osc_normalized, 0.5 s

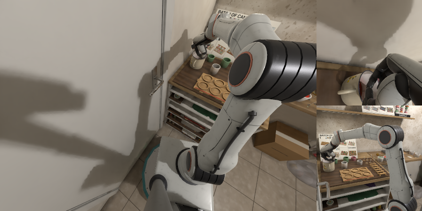R 753 24 109, 17 -30 -94, 89 46 1, 0, tips 24 56 155, 27 75 157, 9 62 96, -14 59 85, -30 57 77. Camera 8 171 578, 50 11 -86, 21 -98 0

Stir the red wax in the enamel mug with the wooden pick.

[0.203, -0.175, -0.004, 0.000, 0.000, 0.000, 1.00, 0.000, 0.000, 0.000, 0.000, 0.000, 0.000, 0.000, 0.004, 0.000, 0.000, 0.000, 0.000, 0.002, 0.002, 0.006]
